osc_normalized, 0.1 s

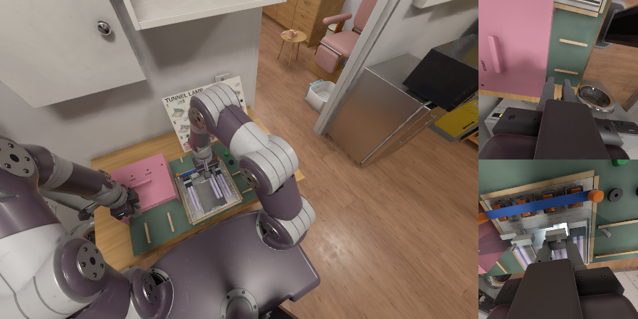R 414 -86 104, -4 0 -100, 0 -100 0, 31. L 347 214 179, 0 0 -100, -100 1 0, 18. Base. Camera -2 -30 830, 49 -25 -84, -45 -89 0

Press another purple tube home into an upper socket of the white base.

[0.012, 0.000, -0.002, 0.000, -0.020, -0.002, 1.00, 0.010, -0.001, -0.003, 0.000, 0.000, 0.000, 0.61, 0.000, 0.000, 0.000]
